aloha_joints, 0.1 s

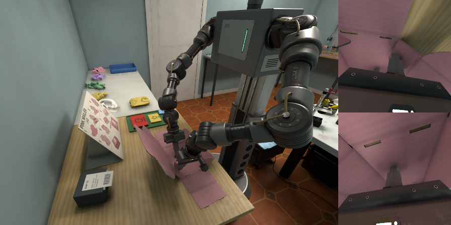R joints 55 -9 -101 45 -42 -4 46, 476 118 18, -1 42 -91, -100 -4 0, 0. L joints 50 40 -88 87 -40 -25 34, 507 236 46, 26 -24 -94, 97 11 24, 0. Torso joints 904. Base. Camera 730 684 667, -29 -80 -53, -94 35 0
[0.878, 0.702, -1.537, 1.523, -0.691, -0.432, 0.591, 0.00, 0.956, -0.159, -1.771, 0.780, -0.733, -0.062, 0.802, 0.00, 0.904, 0.000, 0.000, 0.000]

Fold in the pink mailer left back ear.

[0.875, 0.655, -1.543, 1.457, -0.681, -0.433, 0.574, 0.00, 0.946, -0.176, -1.779, 0.740, -0.725, -0.044, 0.789, 0.00, 0.904, 0.000, 0.000, 0.000]
